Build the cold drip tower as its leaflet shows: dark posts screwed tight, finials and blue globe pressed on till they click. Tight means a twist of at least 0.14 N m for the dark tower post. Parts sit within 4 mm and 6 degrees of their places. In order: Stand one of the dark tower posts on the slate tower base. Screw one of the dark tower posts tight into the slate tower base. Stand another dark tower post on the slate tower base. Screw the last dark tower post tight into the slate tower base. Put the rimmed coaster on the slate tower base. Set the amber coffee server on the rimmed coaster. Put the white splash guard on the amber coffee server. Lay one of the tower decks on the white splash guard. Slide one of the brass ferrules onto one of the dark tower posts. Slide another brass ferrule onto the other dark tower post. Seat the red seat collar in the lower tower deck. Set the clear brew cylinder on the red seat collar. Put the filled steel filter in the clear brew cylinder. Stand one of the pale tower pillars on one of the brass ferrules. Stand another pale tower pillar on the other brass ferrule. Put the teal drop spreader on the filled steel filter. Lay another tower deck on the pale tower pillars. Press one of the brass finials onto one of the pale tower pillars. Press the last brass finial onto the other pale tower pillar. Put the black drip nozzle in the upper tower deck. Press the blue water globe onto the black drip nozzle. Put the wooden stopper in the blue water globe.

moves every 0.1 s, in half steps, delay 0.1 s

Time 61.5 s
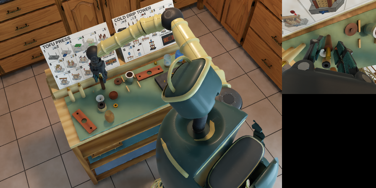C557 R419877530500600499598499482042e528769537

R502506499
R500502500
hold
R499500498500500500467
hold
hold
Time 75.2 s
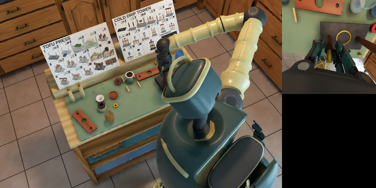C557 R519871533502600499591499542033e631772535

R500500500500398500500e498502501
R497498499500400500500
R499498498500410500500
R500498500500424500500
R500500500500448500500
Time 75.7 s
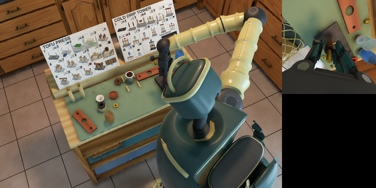C557 R519871533502600501524499597033e631772535

R499500498500476500500
hold
hold
R498498501500502500476
hold
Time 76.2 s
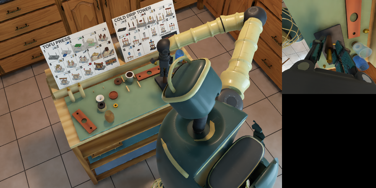C557 R519871533502600501514499599033e631771535

hold
hold
hold
hold
R499500498502514499500
R499500498502540499500
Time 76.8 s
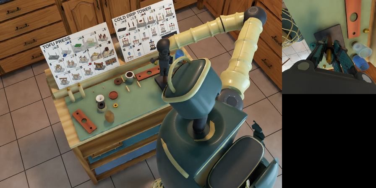C557 R519871533502600501516499599020e631771535

R500500500500566500500
R500500500502586499500e504508501
R499500498502598499500
R499500498501600497500
R499500498501602497500
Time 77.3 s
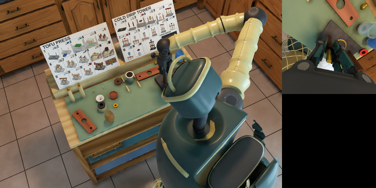C557 R519871533502600500579499562020e631772535

R499500498501602497500
R499500498499600498500
R499500498499600498500e504508499
R499500498499600498500
R499500498499600498500
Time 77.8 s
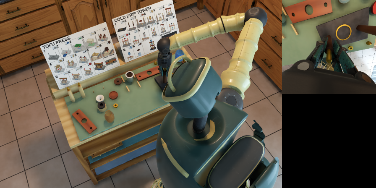C557 R519871533500600498595499470020e632774534

R499500496499602498500
R497500497499600498500
R497500499499600498500e498506501
R497500499497600499500
R497500499497600499500
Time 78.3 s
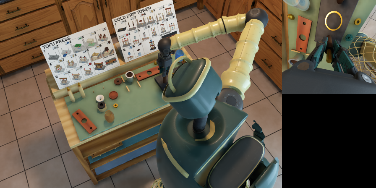C557 R519871533499600499529499404020e634774534

R497500499497598499500
R497500499497598499500
R497500499498598501500e504504499
R497500499500596500500
R497500499500596500500
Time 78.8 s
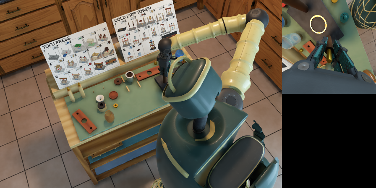C557 R519871533498600500439499421020e634774534

R497500499500596500500e502508499
R497500499500596500500
R497500499500596500500
R497500499500596500500
R497500499500596500500
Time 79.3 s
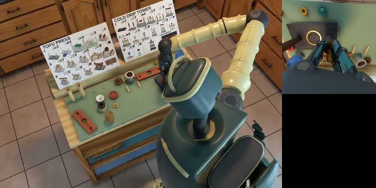C557 R519871533499600501400499501020e634775534

R498500501500596500500
R498500501500598500500e496508501
R498500501499600498500
R498500501499590498500
R498500501500574500500
